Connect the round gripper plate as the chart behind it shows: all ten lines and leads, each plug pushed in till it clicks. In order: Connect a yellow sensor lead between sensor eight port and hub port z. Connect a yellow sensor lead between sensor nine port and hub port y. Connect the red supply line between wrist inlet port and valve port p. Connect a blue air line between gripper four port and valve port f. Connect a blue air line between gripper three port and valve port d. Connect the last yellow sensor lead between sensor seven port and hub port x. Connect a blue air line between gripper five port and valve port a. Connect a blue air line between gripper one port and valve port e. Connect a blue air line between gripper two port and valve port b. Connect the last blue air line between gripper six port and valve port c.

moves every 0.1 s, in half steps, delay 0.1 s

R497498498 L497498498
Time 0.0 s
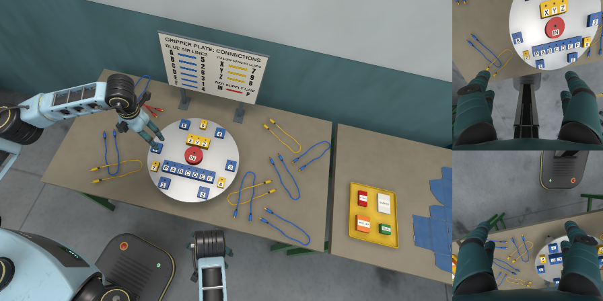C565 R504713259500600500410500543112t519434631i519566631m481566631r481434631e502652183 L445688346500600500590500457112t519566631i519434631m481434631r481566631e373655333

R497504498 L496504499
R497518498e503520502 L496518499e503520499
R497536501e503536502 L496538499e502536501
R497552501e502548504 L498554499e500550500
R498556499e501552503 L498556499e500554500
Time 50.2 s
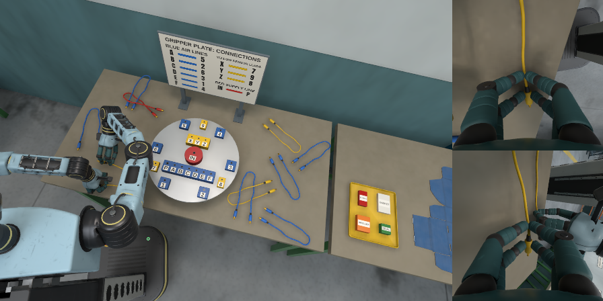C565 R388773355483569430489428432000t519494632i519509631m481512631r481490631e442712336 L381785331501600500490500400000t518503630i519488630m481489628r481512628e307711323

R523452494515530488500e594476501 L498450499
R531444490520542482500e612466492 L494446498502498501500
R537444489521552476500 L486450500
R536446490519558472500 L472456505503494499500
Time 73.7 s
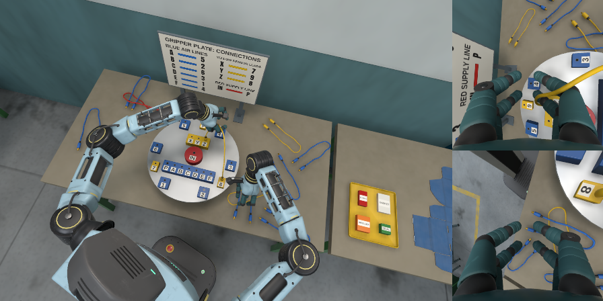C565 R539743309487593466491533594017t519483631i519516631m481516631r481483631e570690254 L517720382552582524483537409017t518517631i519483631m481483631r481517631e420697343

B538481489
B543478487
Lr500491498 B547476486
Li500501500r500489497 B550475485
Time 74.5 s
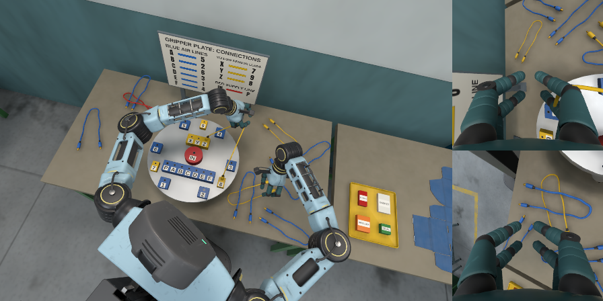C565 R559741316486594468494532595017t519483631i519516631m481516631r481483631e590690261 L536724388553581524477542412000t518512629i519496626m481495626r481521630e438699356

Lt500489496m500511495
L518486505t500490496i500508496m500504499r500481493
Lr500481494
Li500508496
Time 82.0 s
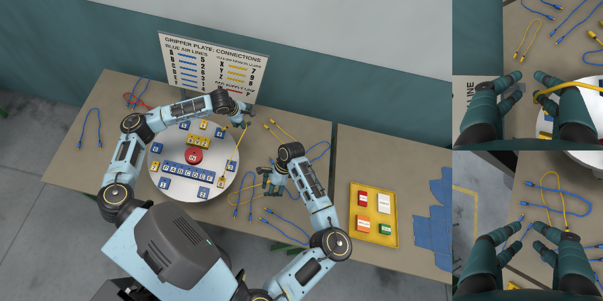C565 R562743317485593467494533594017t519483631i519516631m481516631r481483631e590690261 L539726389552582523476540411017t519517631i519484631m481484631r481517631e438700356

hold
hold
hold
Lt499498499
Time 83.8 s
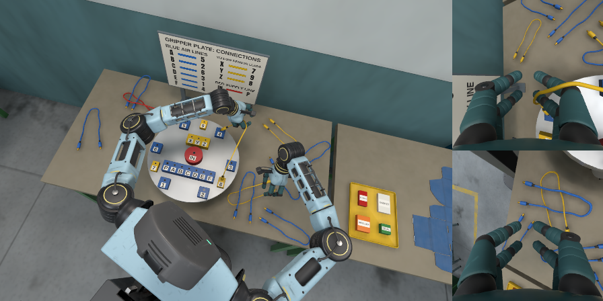C565 R562743317485593467494533594017t519483631i519516631m481516631r481483631e590690261 L539726389552582523476540411017t519517631i519484631m481484631r481517631e438700356

R496500485 L503498488 B504498506
R495500479500504500500 L506500485500504500500 B506497508
R492500476500504500500 L504500481500504500500 B508495510
R493500471500506500500 L504498476499506502500 B509494512
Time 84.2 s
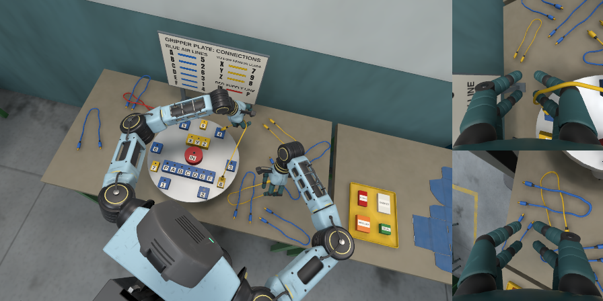C565 R562743317485593467494532594017t519483631i519516631m481516631r481483631e594690263 L538726389552582523476540412017t519517631i519484631m481484631r481517631e438700356

R492500466500506500500 L506498473499506502500 B510494513
R490498462500508500500 L507498468499508502500 B512493514
R487498459499508502500 L507500468498508499500 B513492516
R487500459499508502500 L508500467498508499500t500498499 B513492517
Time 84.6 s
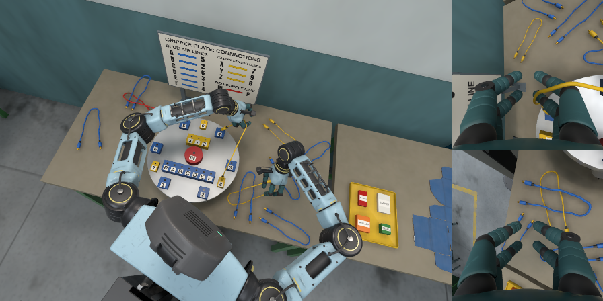C565 R562743317486594468494532595017t519483631i519516631m481516631r481483631e602691266 L538726389552582524476540412017t519517631i519484631m481484631r481517631e438701357

R488500458499508502500 L509498465498508499500 B513492517
R486500457500510500500 L508496464499508502500 B513492517
R486498457500510500500 L508498464499508502500 B513493517
R488498458498508499500 L508498464499508502500 B513493517
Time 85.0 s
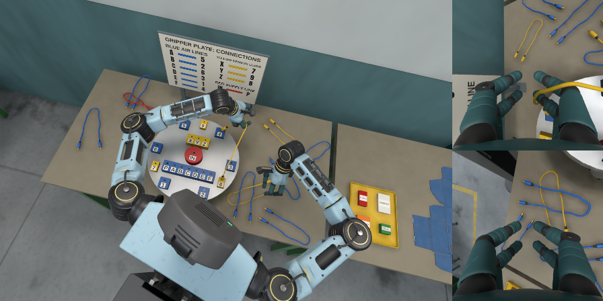C565 R562743318485593468494532595017t519483631i519516631m481516631r481483631e609692270 L538726390552582524477540412017t519517631i519484631m481484631r481517631e438701357

R487498459497508501500 L506498466498508499500 B513492516
R487500462499508502500 L507498468498508499500 B512493515
R490500464499506502500 L507498471499508502500 B510494513
R491500467500506500500 L504498473499506502500t500499500 B509494512
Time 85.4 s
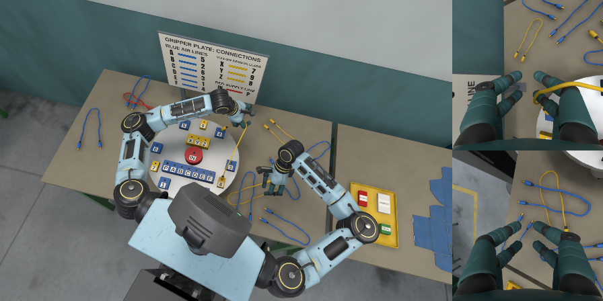C565 R562743318485593467494532595017t519483631i519516631m481516631r481483631e616692274 L539726390552582523476540412017t519517631i519484631m481484631r481517631e438702358

R490498472e506496487 L504498476 B508495510
R493498478500504500500e505496489 L504500481498504499500 B506497508
R494498484e506492492 L503500485 B504497506
R493500488e502498497 B503498504
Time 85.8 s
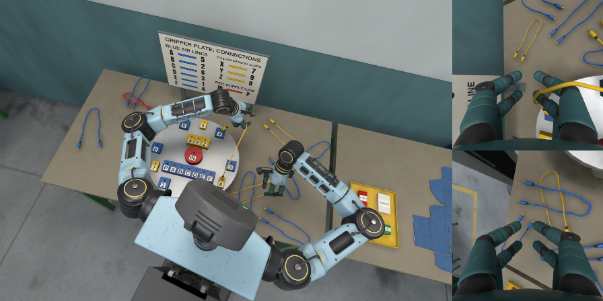C565 R562743317485593467494532595017t519483631i519516631m481516631r481483631e619691277 L539726389552582523476540411017t519517631i519484631m481484631r481517631e438702358

R497500491500502500500 L500498493t499498501
hold
hold
Lt500499500
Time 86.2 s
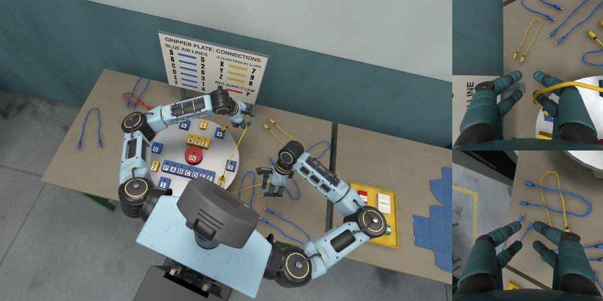C565 R562743317485593468494532595017t519483631i519516631m481516631r481483631e620691277 L539726389552582523476540411016t518516632i519484631m481484631r481517631e438702358

hold
hold
Rt500496500i500505500m500505500r500496500 L498498499500500500500t501500499
hold
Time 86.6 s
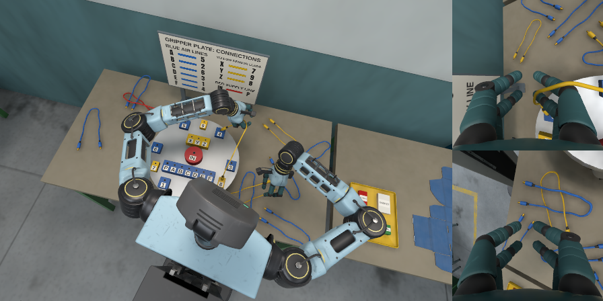C565 R562743317485593467494532595017t519483631i519516631m481516631r481483631e620691277 L539726389552582523476540411016t518516632i519484631m481484631r481517631e438702358

hold
hold
hold
hold
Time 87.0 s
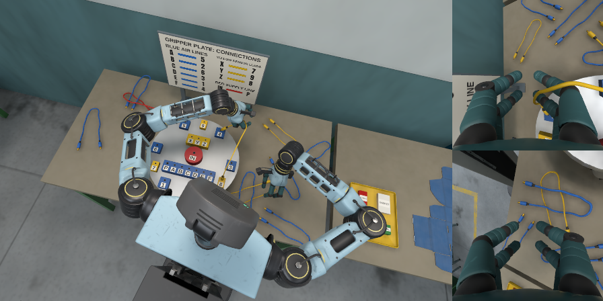C565 R562743317485593467494532595026t519479631i519521631m481521631r481479631e620691277 L538726389552582523476540412017t519517631i519484631m481484631r481517631e438702358

R494500508501504506500
R486500527503510514500
R476502549506516526500
R469504571509522537500 L501500498
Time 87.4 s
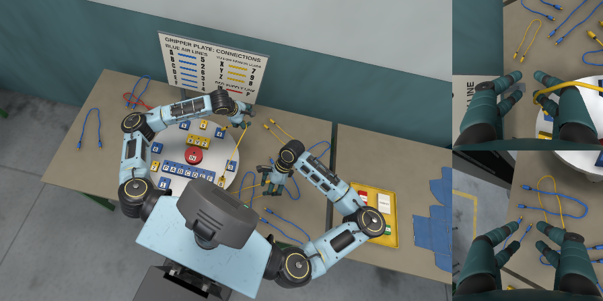C565 R560743321477592469497531595026t519479631i519521631m481521631r481479631e619693277 L538726389552582523476540412017t519517631i519484631m481484631r481517631e438702358

R463506583512526547500
R460508591514530551500
R460508591516530552500
R460508591517530553500
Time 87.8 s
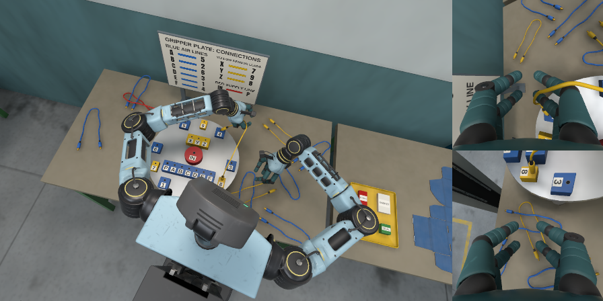C565 R552744337447583481504525597026t519479631i519521631m481521631r481479631e617699279 L539726389552582523476540412017t519517631i519484631m481484631r481517631e438702358

R460508591518530551500 L494496498
R460510591520530552500 L486492500t499499499
R459510588522528553500 L474486502
R459510588524528553500e469558510 L464482502
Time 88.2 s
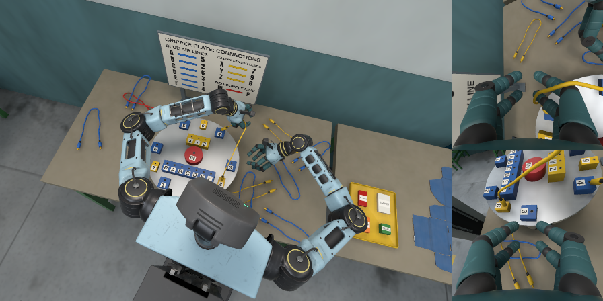C565 R545745353423563500514517597026t519479631i519521631m481521631r481479631e613708281 L537725389552582523476540412016t518516630i519484631m481484631r481517631e437702358

R459512586526530551500 L453480505
R459512586527532550500 L446482504
R458512583527532550500 L442484507t501500501
R457512582530532549500 L442490507
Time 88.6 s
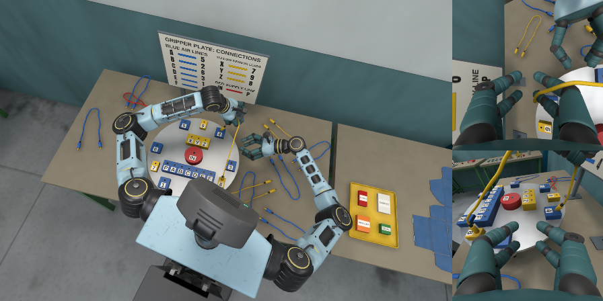C565 R537747369409536521526509596026t519479631i519521631m481521631r481479631e606719283 L528722390553582523477541412017t518517630i519484631m481484631r481517631e429701356

R457512574529532546500 L448496506
R461512565529530539500 L455500506
R469510549523526530500 L463502504
R476508535519520522500 L472500503
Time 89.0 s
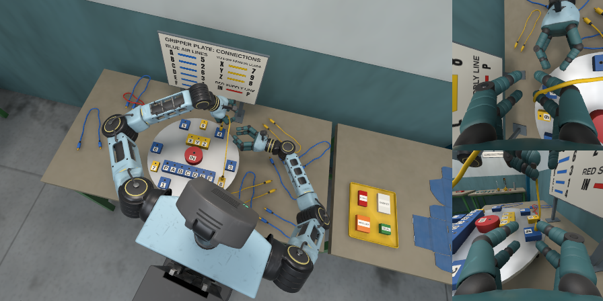C565 R531748382409508540540502592026t519479631i519521631m481521631r481479631e593730285 L520722391553582523477540412017t519517631i519484631m481484631r481517631e422700354

R484504520512514515500 L483500500
L491500499t500498500
hold
hold
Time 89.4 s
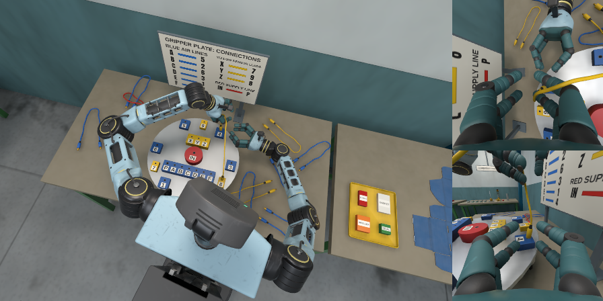C565 R529749385411500545545500589026t519479631i519521631m481521631r481479631e589734285 L518722392553582523476540412017t519517631i519484631m481484631r481517631e420700353

hold
hold
R484502509497500501500
R468504519496500499500 Lt500499499
R452506528491500499500
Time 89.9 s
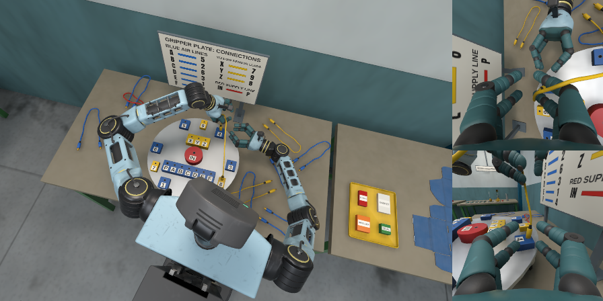C565 R527749386411500545545501589026t519479631i519521631m481521631r481479631e587733287 L518722391552582523476540412016t519516631i519484631m481484631r481517631e420700353

R448506530489500498500e465482541
R452504528489500498500e466480540
R460502523491502499500e469484532
R469500517e473486525 Lt499500500
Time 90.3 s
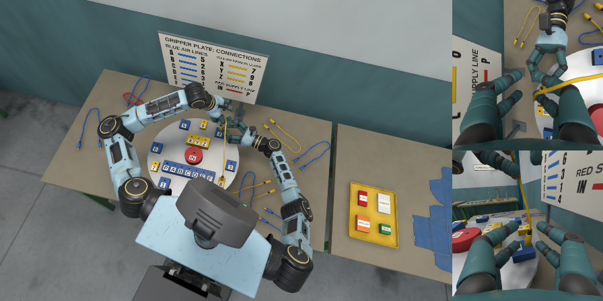C565 R519750391411504545545506589026t519479631i519521631m481521631r481479631e581731293 L517722392552582523476540412016t519516631i519484631m481484631r481517631e420700353

R478498511496502499500e479490520
R488498507
R494498501498500499500
hold
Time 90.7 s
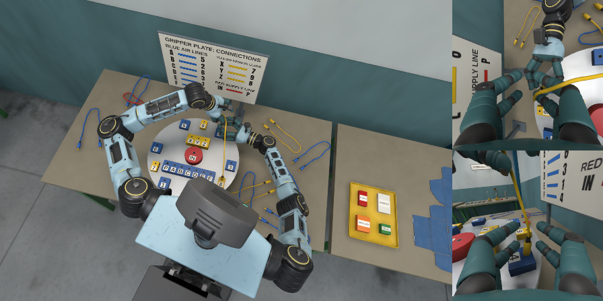C565 R515751394411505545546508589026t519479631i519521631m481521631r481479631e578729296 L517722392552582523476540412016t518516631i519484631m481484631r481517631e420700353

Lt501500500
hold
R502498497
hold
R502498497 Lt500500501
R505498496
hold
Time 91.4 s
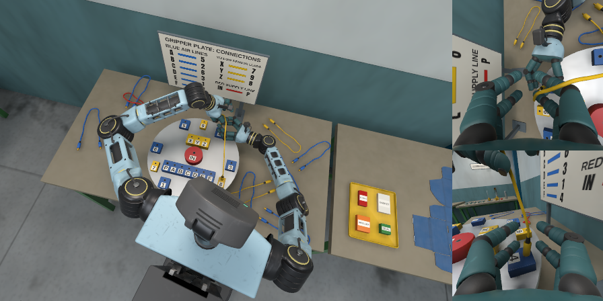C565 R515751394411505545546508589026t519479631i519521631m481521631r481479631e579729296 L517722392552582523476540411017t519517631i519484631m481484631r481517631e420700353

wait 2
Lt500498499
hold
Rt500505500i500495500m500495500r500505500
hold
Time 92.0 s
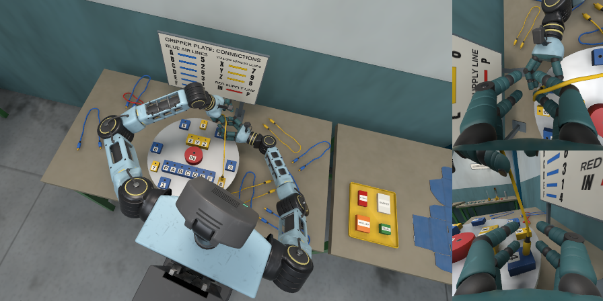C565 R515751394411505545546508589025t519480631i519521631m481521631r481480631e579729295 L517722392552582523476540412017t519517631i519484631m481484631r481517631e420700353

Ri500495500r500505500
Rt500505500i500495500m500495500r500505500
Rt500505500i500495500m500496500r500505500
Ri500495500m500496500r500505500
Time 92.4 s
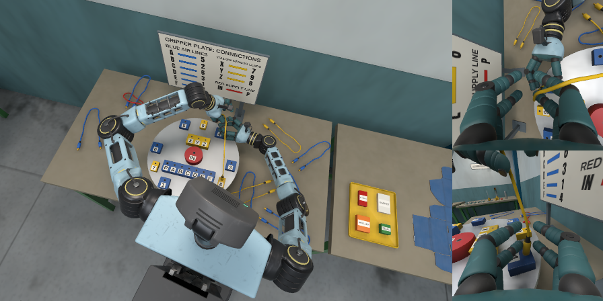C565 R515751394411505545546508589012t519486631i519515631m481515631r481486631e579729295 L517722392552582523476540412016t519517631i519484631m481484631r481517631e420700353

Rt500505500i500495500m500495500r500503500
Rt500505500i500495500m500501500r500500499
Rt500505500i500495500m500501500r500500499
R499498497t500505500i500495500
